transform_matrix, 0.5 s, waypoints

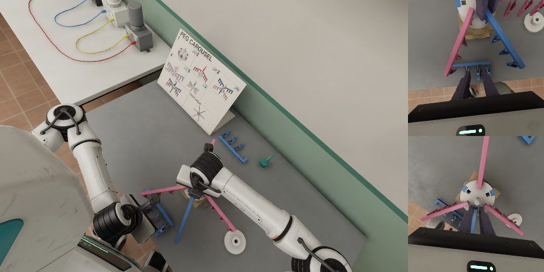R 383 -153 135, 0 0 -100, 8 -100 0, 19. L 264 -54 91, 25 -14 -96, -39 -92 4, 33. Base. Camera 209 -156 832, 50 8 -86, 40 -90 14
right matrix: 0.997 0.079 -0.004 0.383 0.079 -0.997 0.003 -0.153 -0.003 -0.003 -1.000 0.135; gripper: 0.019
left matrix: 0.885 -0.391 0.250 0.264 -0.366 -0.920 -0.143 -0.054 0.286 0.035 -0.957 0.091; gripper: 0.033
base: 0.000 0.000 0.000

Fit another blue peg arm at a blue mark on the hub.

right matrix: 0.997 0.079 -0.003 0.384 0.079 -0.997 0.004 -0.153 -0.003 -0.004 -1.000 0.139
left matrix: 0.860 -0.441 0.259 0.257 -0.422 -0.898 -0.125 -0.057 0.287 -0.001 -0.958 0.060
